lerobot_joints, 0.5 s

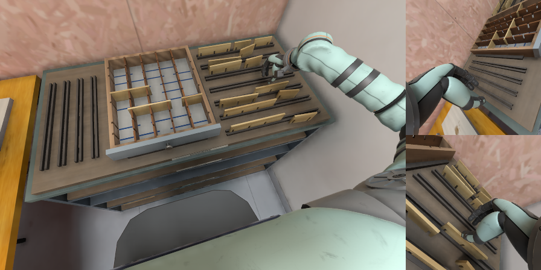R joints 23 68 -19 104 71 -70 50, 510 -388 114, 0 1 -100, 100 1 0, 24, tips 13 21 104, 18 58 105, 3 58 105. L joints 34 119 -45 123 119 -29 -1, 403 389 228, 0 0 -100, -90 43 0, 25, tips 13 -20 104, 18 -58 105, 3 -58 105. Torso joints 242. Base. Camera 122 -20 587, 42 -15 -89, -27 -96 3
{"right_j1.pos": 22.9, "right_j2.pos": 68.3, "right_j3.pos": -18.7, "right_j4.pos": 104.3, "right_j5.pos": 71.0, "right_j6.pos": -69.5, "right_j7.pos": 50.1, "right_grip.pos": 30, "right_thumb_x.pos": 13.2, "right_thumb_y.pos": 21.3, "right_thumb_z.pos": 104.1, "right_index_x.pos": 17.9, "right_index_y.pos": 57.8, "right_index_z.pos": 105.2, "right_middle_x.pos": 3.1, "right_middle_y.pos": 57.9, "right_middle_z.pos": 105.4, "left_j1.pos": 33.7, "left_j2.pos": 119.0, "left_j3.pos": -45.0, "left_j4.pos": 123.3, "left_j5.pos": 119.3, "left_j6.pos": -29.1, "left_j7.pos": -0.7, "left_grip.pos": 31, "left_thumb_x.pos": 12.6, "left_thumb_y.pos": -20.1, "left_thumb_z.pos": 104.0, "left_index_x.pos": 17.9, "left_index_y.pos": -57.8, "left_index_z.pos": 104.9, "left_middle_x.pos": 3.1, "left_middle_y.pos": -58.2, "left_middle_z.pos": 104.9, "t1.pos": 242.4, "forward.pos": 0.0, "left.pos": 0.0, "turn_left.pos": 0.0}

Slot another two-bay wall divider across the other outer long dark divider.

{"right_j1.pos": 21.1, "right_j2.pos": 67.1, "right_j3.pos": -19.0, "right_j4.pos": 102.0, "right_j5.pos": 68.8, "right_j6.pos": -66.2, "right_j7.pos": 47.2, "right_grip.pos": 30, "right_thumb_x.pos": 13.3, "right_thumb_y.pos": 21.3, "right_thumb_z.pos": 104.1, "right_index_x.pos": 17.8, "right_index_y.pos": 57.3, "right_index_z.pos": 105.4, "right_middle_x.pos": 3.2, "right_middle_y.pos": 57.2, "right_middle_z.pos": 105.1, "left_j1.pos": 33.7, "left_j2.pos": 119.0, "left_j3.pos": -45.0, "left_j4.pos": 123.3, "left_j5.pos": 119.2, "left_j6.pos": -29.1, "left_j7.pos": -0.6, "left_grip.pos": 32, "left_thumb_x.pos": 12.6, "left_thumb_y.pos": -20.3, "left_thumb_z.pos": 104.1, "left_index_x.pos": 18.3, "left_index_y.pos": -57.7, "left_index_z.pos": 104.8, "left_middle_x.pos": 2.6, "left_middle_y.pos": -58.2, "left_middle_z.pos": 104.9, "t1.pos": 242.4, "forward.pos": 0.1, "left.pos": 0.1, "turn_left.pos": 0.0}
